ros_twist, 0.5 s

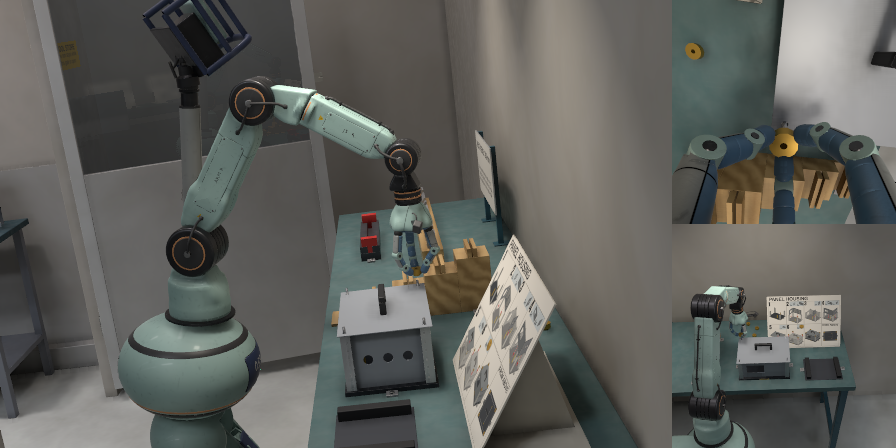R 474 -84 1036, 0 0 -100, -92 38 0, 20, tips 0 -18 147, 16 9 147, -15 9 146. Base. Camera 454 -1988 1636, -7 97 -24, 99 4 -13

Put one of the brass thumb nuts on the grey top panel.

twist: {linear: {x: -0.001, y: -0.001, z: -0.021}, angular: {x: 0.01, y: 0.01, z: 0.00}}
gripper: {position: 0.005}
thumb: {thumb_x: 0.000, thumb_y: 0.000, thumb_z: 0.000}
index: {index_x: 0.000, index_y: 0.000, index_z: 0.000}
middle: {middle_x: 0.000, middle_y: 0.000, middle_z: 0.000}
cmd_vel: {linear: {x: 0.000, y: 0.000}, angular: {z: 0.000}}
